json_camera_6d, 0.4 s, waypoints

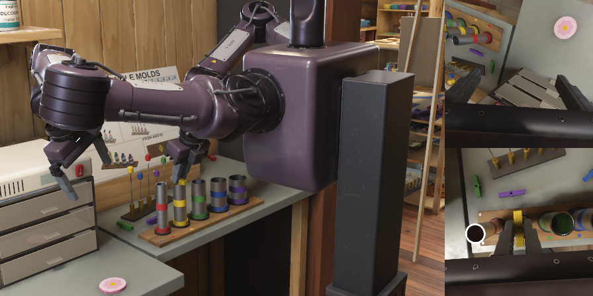R -115 78 1483, -28 80 54, 70 -21 68, 14. L -293 63 1230, 25 77 58, -46 63 -63, 110. Base. Camera 654, -1 -96 -29
{"right": {"position": [-0.115, 0.078, 1.483], "rotation": [-0.651, -0.570, 0.502, 0.705, -0.207, 0.679], "gripper": 0.014}, "left": {"position": [-0.293, 0.063, 1.230], "rotation": [0.850, 0.112, -0.514, -0.462, 0.626, -0.628], "gripper": 0.110}, "base": [0.000, 0.000, 0.000]}

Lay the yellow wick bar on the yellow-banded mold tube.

{"right": {"position": [-0.115, 0.077, 1.485], "rotation": [-0.647, -0.571, 0.505, 0.706, -0.200, 0.679], "gripper": 0.026}, "left": {"position": [-0.293, 0.062, 1.231], "rotation": [0.850, 0.112, -0.514, -0.462, 0.626, -0.628], "gripper": 0.110}, "base": [0.000, 0.000, 0.000]}
